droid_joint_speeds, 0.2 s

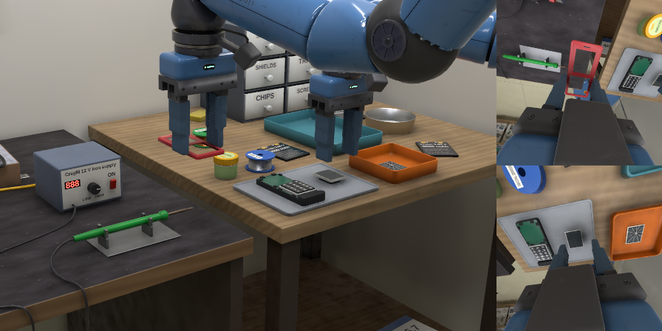R joints -17 17 81 0 -98 32, 521 -81 56, 0 0 -100, -26 -97 0, 46. L joints -5 27 76 0 -103 -10, 596 169 116, 1 1 -100, -26 -97 -1, 46. Torso joints 705. Base. Camera -62 927 439, 57 -75 -34, -79 -61 2

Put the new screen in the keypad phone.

[-0.05, 0.05, -0.12, 0.00, 0.06, 0.05, 0.51, 0.00, 0.01, -0.01, 0.00, 0.01, 0.00, 0.63, 0.000, 0.000, 0.000, 0.00]
